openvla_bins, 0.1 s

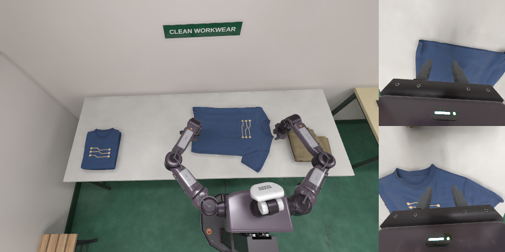R 656 71 1505, 4 36 93, 0 93 -36, 46. L 38 87 1528, 4 35 94, -1 -94 35, 46. Base. Camera 1554, -4 -44 -90

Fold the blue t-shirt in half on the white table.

126 132 131 125 129 130 118 128 130 133 125 129 130 117 128 128 128
